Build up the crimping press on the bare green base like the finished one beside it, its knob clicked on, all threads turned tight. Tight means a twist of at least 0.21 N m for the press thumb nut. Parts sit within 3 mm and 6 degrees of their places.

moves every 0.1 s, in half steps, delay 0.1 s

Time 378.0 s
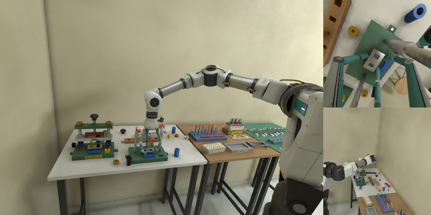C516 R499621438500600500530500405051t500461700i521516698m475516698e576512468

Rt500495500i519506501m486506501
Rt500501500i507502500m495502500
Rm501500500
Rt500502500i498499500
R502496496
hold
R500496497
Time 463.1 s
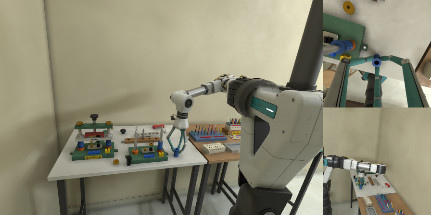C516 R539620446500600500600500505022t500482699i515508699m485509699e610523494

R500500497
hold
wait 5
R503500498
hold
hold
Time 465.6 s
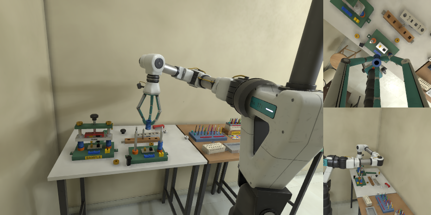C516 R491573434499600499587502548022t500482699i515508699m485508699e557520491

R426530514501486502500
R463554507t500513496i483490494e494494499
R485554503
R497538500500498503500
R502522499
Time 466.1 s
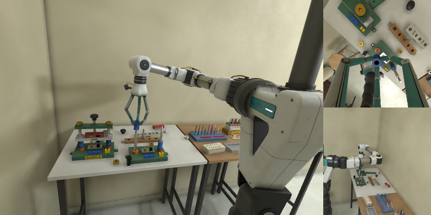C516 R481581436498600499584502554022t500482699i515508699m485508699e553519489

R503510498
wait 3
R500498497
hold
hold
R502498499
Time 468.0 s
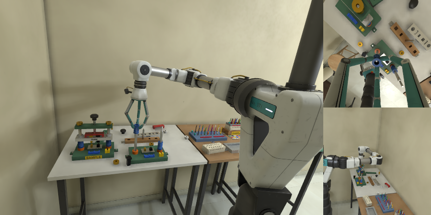C516 R481585436498600499584502554022t500482699i515508699m485508699e554520490

hold
hold
R500516497
R500536497
R503564498
R503582498m516488493
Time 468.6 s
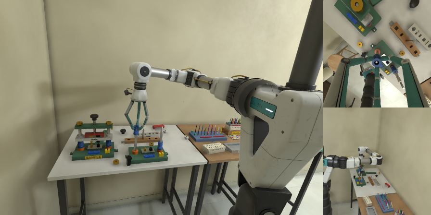C516 R481588436498600499584502554022t500482699i515508699m485508699e554521490

R503592498
R502592499
R500580497
R503566498
R503546498
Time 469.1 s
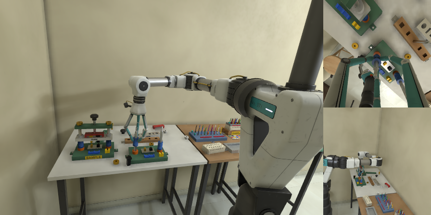C516 R481606436498600499584502554022t500481699i515508699m485508699e554526490

R503530498t500510497i488492496m513492496
Rt500503499i496497499m504497499
Rt500499500i501500500m499500500
Rt500499500i501501500m499500500
Rt500499500i501501500m499501500
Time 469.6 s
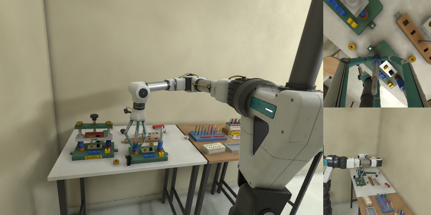C516 R481611436498600499584502554025t500480699i516508700m483508700e553528490

Rt500498500i502501500m498501500
Rt500495500i505503500m495503500
hold
Rt500498501
hold
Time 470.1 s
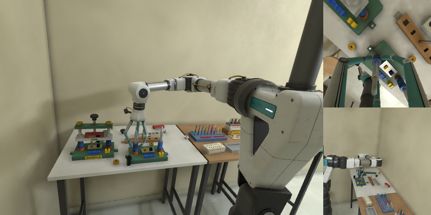C516 R481611436498600499584502554037t500475699i521512700m478511700e554528490

Rt500501500
Rm501501500
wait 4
R500496497
hold
hold
R503472498
R503446498e508480504
R503412498
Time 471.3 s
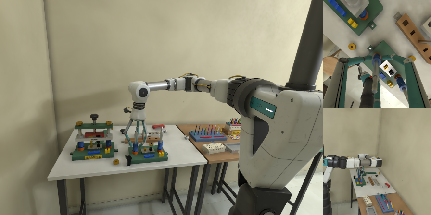C516 R481608436498600499584503554037t500476699i522512700m479513700e554527490

R503386498t500497500i502502499m498501499
R503362500500504500500t500492500i507504499m493504499
R505354511500512500500t500487500i511507500m488506500
R512390548500534500500t500484500i514508500m485508500
R520440589500558497500
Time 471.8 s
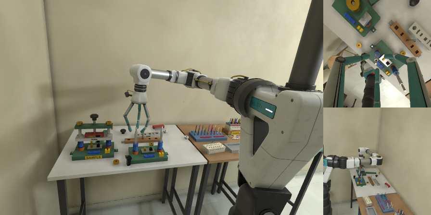C516 R481584438497600499587503549062t500462699i532519699m468519699e556520490

R526488615500576497500
R525514620500584497500
R523526614502588499500
R523530607502590499500
R523530604502590499500
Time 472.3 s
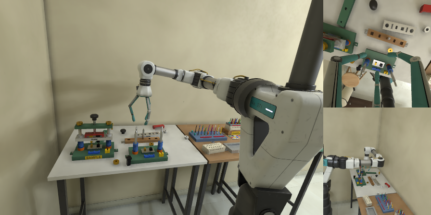C516 R486585461498600500600502495075t500456699i538522699m462522699e569522494

R523532604502590499500
R523532604500590500500
R522532605500588500500
R523534607500588500500
R523542607499588498500
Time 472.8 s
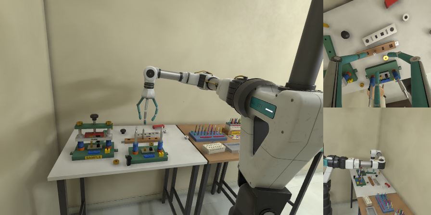C516 R491593485499600500574500433075t500456699i538522699m462522699e579523496

R520568596500588500500
R517596579502580499500
R512612551502558499500
R508612524
R505592506
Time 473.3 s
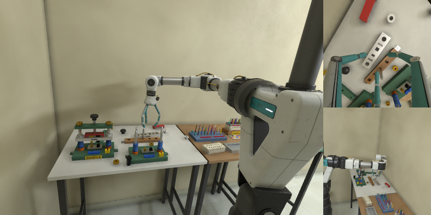C516 R493610497500600500540499409075t500456699i538522699m462522699e581525496

R503568500
R503544498
R502524496
R502512496
hold
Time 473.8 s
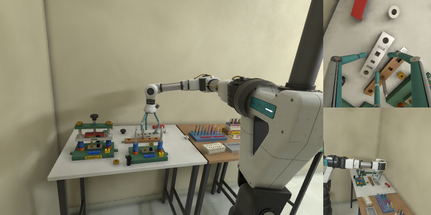C516 R493620497500600500539500408075t500456699i538522699m462522699e580526496

hold
hold
hold
R502512499
R500526500500502500500
R500532500
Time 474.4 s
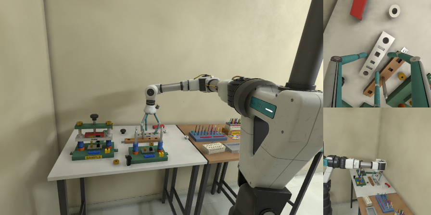C516 R493623498500600500539500408075t500456699i538522699m462522699e580527496

R500526500
hold
hold
R503500498
Rt500503500i498499500m502499500
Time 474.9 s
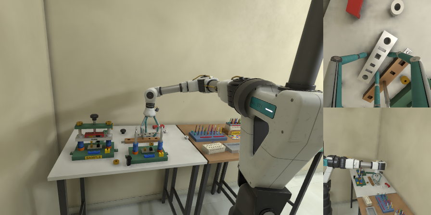C516 R493626498500600500538500408075t500456699i538522699m462522699e579527496

Rt500505500i496498500m504498500
Rt500505500
Rt500505500i496498500m504498500
Rt500505500i496497500m504497500
Rt500505500m504497500
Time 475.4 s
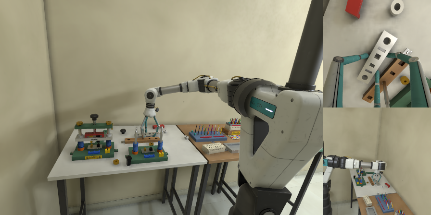C516 R493626498500600500538500408063t500464699i533519699m467520699e579527496

Rt500505500i501500500m504497500
Rt500499500i501500500m504497500
Rt500499500m504497500
Rm504497500
Rt500504499i496498499m503497499
Rt500513497i486492497m512492497
Rt500521495i477486494m522486493
Rt500523494i478485494m524484492
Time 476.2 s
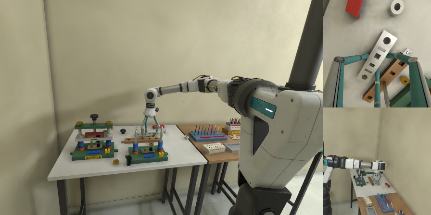C516 R493626498500600500538500408053t500465699i526518698m474518699e579527496

Rt500526494i484484495m518482494
Rt500525494i492483497m509481496
Rt500524495i494482497m506480497
Ri495481497m505479496
hold
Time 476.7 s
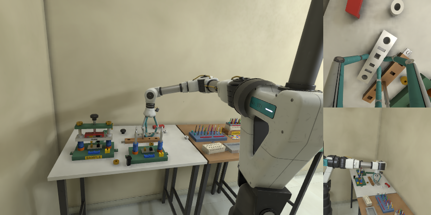C516 R493626498500600500538500408042t500465699i518516697m484516697e579527496

Rt500525494i496482496m504479495
hold
R500492497i498481497m503479496
R500474497
R500450497i500482497m501479496
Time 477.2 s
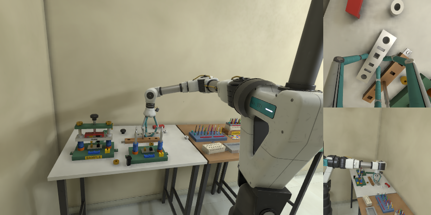C516 R493626498500600500538500408042t500463699i519514698m483514697e579527496

R502416496
R504390492
R505374472
R507370448500504500500
R510384411500506500500
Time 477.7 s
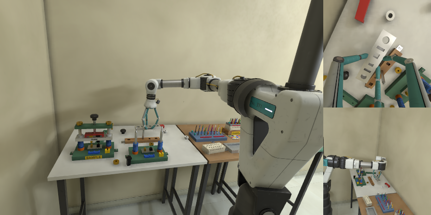C516 R493604493500600500537500407042t500462699i519513697m483513697e583525496

R515402383500506500500
R515418363500506500500
R515426356500508500500
R514428352500508500500t500528493i500482497m501481497
R517430352499508498500
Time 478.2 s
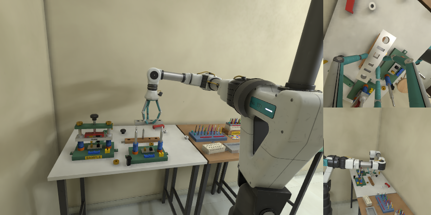C516 R495590470499600500533500406042t500463699i519513697m483513697e580523496

R518432354499508498500
R517436360e443490492
R515444373500506500500t500527494i485489494m516488493e441488490
R512458390e446488490
R509484424
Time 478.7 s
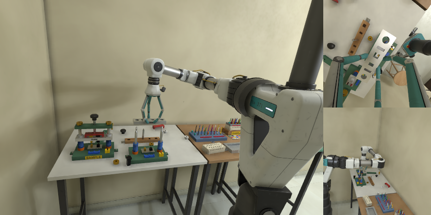C516 R498578443500600500529501404039t500464699i515515697m486516697e568522494

R507506455i490486495m511482494
R506516481t500525494i493484496m507482496
R504514492
Ri493483496m506481496
hold
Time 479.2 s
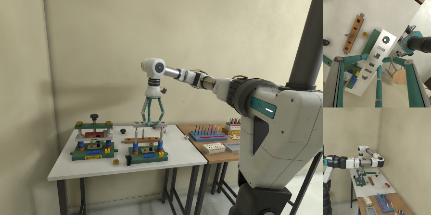C516 R498581438500600500528500404038t500464699i514515696m488516696e566522493

R502498499
Ri495483496m506481495
hold
hold
R502520496503502500500
R502548496506502501500i496483497m505480496
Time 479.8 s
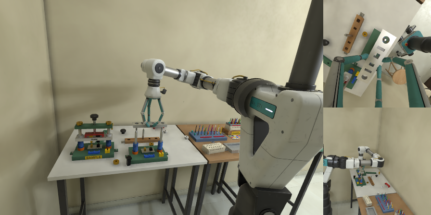C516 R498582438500600500528500404038t500464699i514515696m488515696e566522493

R502580496506502501500
R500598497
R502600499i496483496m504480495
R503588498
R503566498501500502500i497483496m503480495
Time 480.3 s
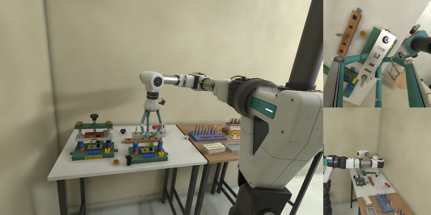C516 R498600438500600502527502404038t500464699i514514697m488515696e566526493

R503542498
R503522498i498483496m502480496
R502512496t500521496i498488498m505491498
Rt500507499i500496500m501495500
Rt500499500i501500500m499500500
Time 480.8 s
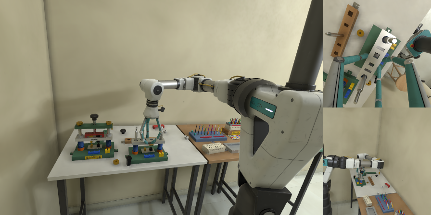C516 R498606438499600503527503404038t500463700i514514697m488515697e566528493

Ri501500500m498500500
R502498499t500499500i502501500m497500500
Rt500499500i503501500m497501500
Rt500495500i508503501m491503501
Rt500488500i519507502m477508502
Rt500490500i519507502m479506502
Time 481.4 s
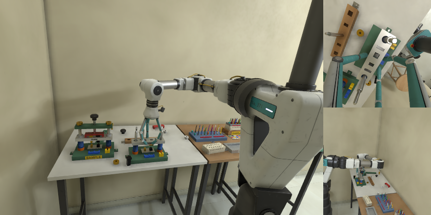C516 R498606438499600503527503404058t500455700i524518698m476519698e566528493

Rt500496500
Rt500502500i506501501
Rt500504500m498500501
Rt500505500
Ri501500500
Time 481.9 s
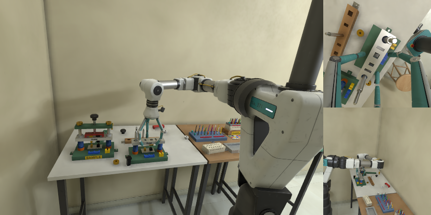C516 R498606438499600503527503404078t500454700i538522699m462523700e566528493

hold
hold
R503472498
R507448500t500503500i498498500m502498500
R528430505t500508500i493496500m507495500
R558434512t500512500i490494500m510494500
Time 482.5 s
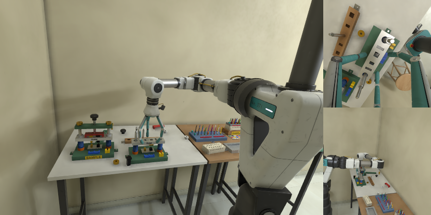C516 R499600438499600503527503404071t500459700i537521699m464521700e567526494

R598460526t500512500i490494500m511494500
R633494537499498498500t500501500i495497500m505498500
R653518545t500506498i492496498m508495498
R662530551t500503500i498499500m502499500e705476490
R658532561499498498500t500505500i497498500m503498500e718474471
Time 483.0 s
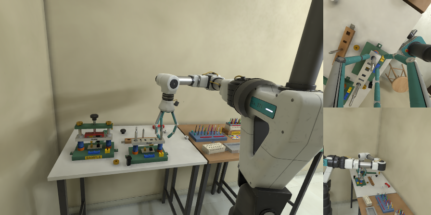C516 R523599446499600503528503404043t500471699i524514698m476514699e596522496

R647536574t500502500i497498500m504498500e721474451
R632536595497498500500t500511497i485491496m515491496e706470433
R618538612t500502500i498499500m502499500e682470423
R599536631499498498500t500498501i504502501m495503501e645474428
R581536644499498498500e609482439
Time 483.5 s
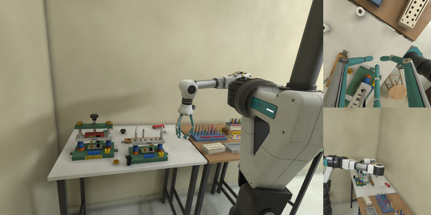C516 R549606465499600501529501404033t500476699i520511698m481511699e634516484

R565536652e573492455
R555534655500498500500e547498469
R548534645e524504482
R538532625500498500500e508508494
R527536589e497510502
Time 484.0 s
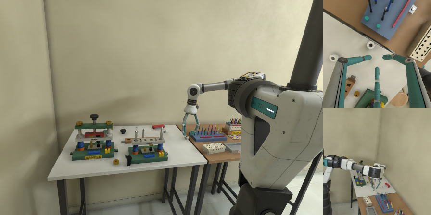C516 R560614494500600499530499405041t500473699i523513699m477514699e645515477

R516536553e490510507
R508530524e489510508
R503520508
R501510502
hold
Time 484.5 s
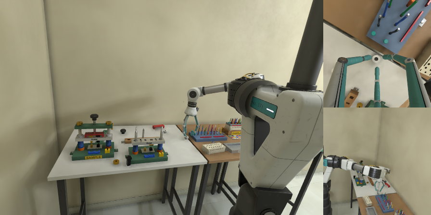C516 R563619502500600499531499405041t500473699i523513699m476514699e644517478

hold
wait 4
R498498497
hold
hold
hold
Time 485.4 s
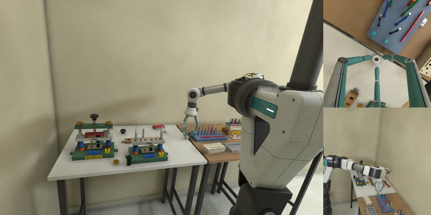C516 R562620502500600500531500405041t500473699i523513699m476514699e644517478

hold
R499512498
R497524500
R497528500
R497522500
R498512497
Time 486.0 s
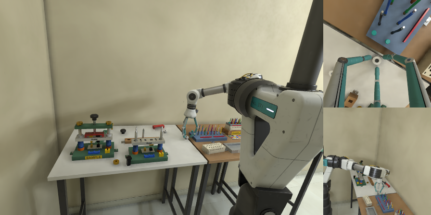C516 R562624502500600500531500405041t500473699i523513699m476514699e642517479

hold
hold
Rt500502500i499500500m502499500
Rt500505500i497498500m504498500
hold
Rt500504500i497498500m504498500
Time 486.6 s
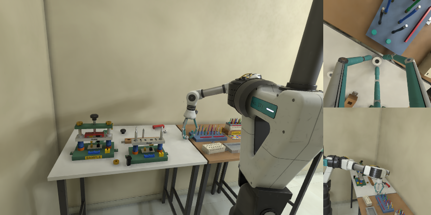C516 R562624502500600500531500405036t500477699i522512699m479512699e642517480

Rt500504500i497499500m504498500
Rt500504500i497499500m504498500
Rt500504500i497499500m504498500
Rt500501500i497498500m504497500
Rt500503499i497498499m504497499
Rt500508497i490494497m510494496
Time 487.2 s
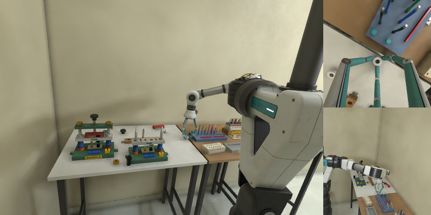C516 R562624502500600500531500405026t500481700i518510699m484510700e642517480

Rt500514495i484491494m516491493
Ri483491494m517490493
hold
hold
R499500498
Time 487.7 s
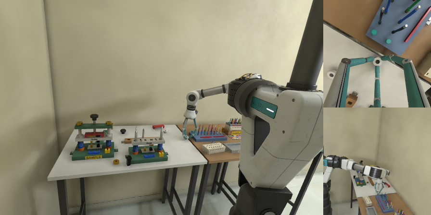C516 R562624502500600500531500405023t500484698i517510699m485510699e642517480

hold
hold
hold
R497476492502498499500
R488454484e502496499
R469434461500492500500e497498502
